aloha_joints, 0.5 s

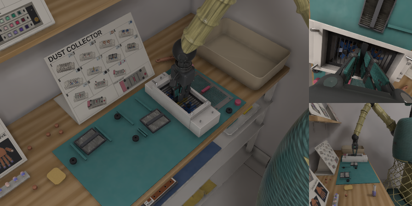R joints 136 4 11 116 -28 -24 126, 656 -153 82, 0 0 -100, 100 -9 0, 13. Torso joints 642. Base. Camera 82 604 1124, 45 -47 -76, -73 -69 0
[2.375, 0.073, 0.197, 2.018, -0.482, -0.419, 2.205, 0.12, 0.642, 0.000, 0.000, 0.000]

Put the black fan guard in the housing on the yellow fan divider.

[2.375, 0.074, 0.196, 2.017, -0.481, -0.419, 2.203, 0.26, 0.642, 0.000, 0.000, 0.000]
